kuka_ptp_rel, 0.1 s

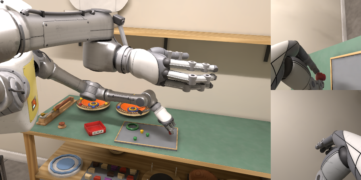R joints 14 118 11 129 -138 80 5, 552 -479 636, 100 -1 0, -1 -99 -13, 104, tips 9 -10 133, 25 112 135, 7 113 135, -11 113 131. L joints 45 28 -42 77 53 -45 -48, 800 115 90, 53 8 -85, -21 98 -3, 7, tips 16 -33 134, 17 -65 135, 7 -48 68, -11 -46 61. Torso joints 848. Base. Camera 285 -930 749, 26 90 -34, 96 -26 4

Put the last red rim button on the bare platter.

R: PTP_REL {A1 0.13, A2 -0.08, A3 -0.15, A4 -0.03, A5 -0.04, A6 -0.03, A7 -0.06}
L: PTP_REL {A1 -1.40, A2 1.67, A3 1.17, A4 1.85, A5 -1.86, A6 -0.59, A7 2.56}
L: GRIP(0.0)
